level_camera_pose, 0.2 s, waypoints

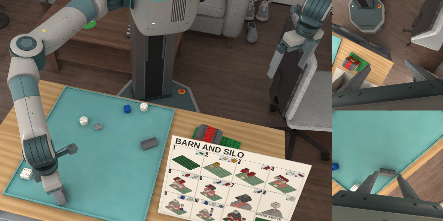R -300 1008 432, 0 100 0, 42 0 -91, 73. L 483 776 817, 0 100 0, 92 0 40, 128. Base. Camera 1064, 5 79 61, 100 -6 0
R425752358500600500542500409073 L621694454500600500592500540128 B500500500

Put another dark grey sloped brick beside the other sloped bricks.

R425755358
